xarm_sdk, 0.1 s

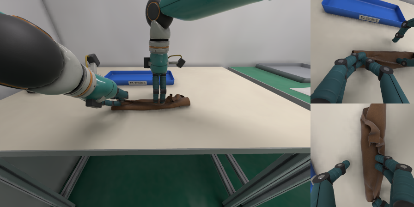R 539 -9 29, 1 1 -100, -100 -7 -1, 60, tips 0 -39 146, 12 38 146, -12 38 147. L 485 121 40, 71 -12 -69, -1 -99 16, 0, tips 0 5 146, 12 0 147, -12 -5 148. Base. Head 0 34. Camera 195 0 223, 83 0 -56, 0 -100 0
right.set_servo_cartesian([539.1, -9.2, 28.7, -179.7, 0.5, -86.0])
right.set_gripper_position(403)
right.move_thumb(0.0, -39.0, 145.6)
right.move_index(11.5, 37.9, 146.4)
right.move_middle(-11.5, 38.0, 146.9)
left.set_servo_cartesian([485.3, 120.9, 39.9, 167.0, -44.5, 8.5])
left.set_gripper_position(0)
left.move_thumb(0.0, 4.8, 146.0)
left.move_index(11.5, 0.1, 146.7)
left.move_middle(-11.5, -5.0, 148.3)
base.move(0.0, 0.0, 0.0)
head.move(0.0, 34.4)

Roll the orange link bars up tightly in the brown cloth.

right.set_servo_cartesian([539.6, -9.3, 27.1, -179.5, 0.3, -85.8])
right.set_gripper_position(408)
right.move_thumb(0.0, -39.2, 145.6)
right.move_index(11.5, 37.7, 146.5)
right.move_middle(-11.5, 38.1, 147.3)
left.set_servo_cartesian([480.9, 121.6, 36.1, 167.4, -42.3, 7.7])
left.move_thumb(0.0, -10.1, 138.4)
left.move_index(11.5, 10.5, 141.5)
left.move_middle(-11.5, 9.2, 141.8)
